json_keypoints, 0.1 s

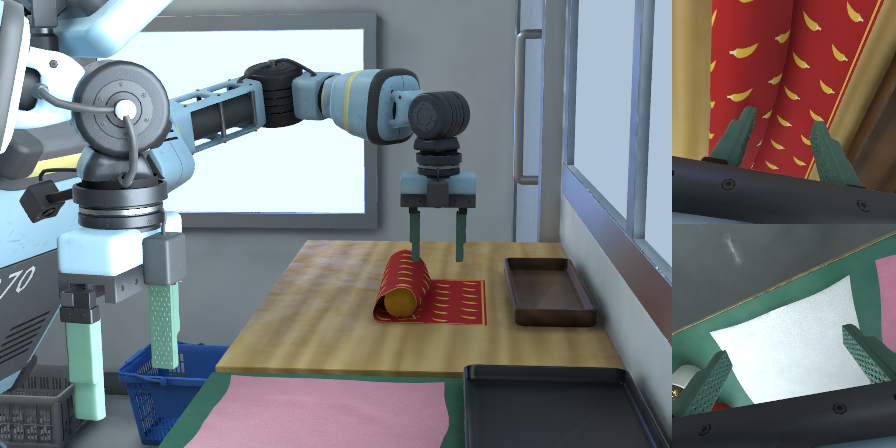R 439 -361 137, 0 0 -100, 0 100 0, 110. L 522 446 74, -1 0 -100, 98 17 -1, 54. Base. Camera 813 -1035 391, -29 94 -18, 96 29 -1
{"right": {"points": [439.1, -361.4, 257.0, 439.1, -426.5, 137.0, 439.1, -296.5, 137.0]}, "left": {"points": [522.6, 445.1, 193.6, 558.5, 452.1, 73.4, 485.3, 439.1, 73.8]}, "base": [0.0, 0.0, 0.000]}

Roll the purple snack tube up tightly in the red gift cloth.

{"right": {"points": [439.0, -361.5, 256.9, 439.0, -426.5, 136.9, 439.0, -296.5, 136.9]}, "left": {"points": [525.8, 445.1, 183.6, 561.6, 452.0, 63.4, 488.4, 439.0, 63.8]}, "base": [-0.1, 0.0, 0.000]}
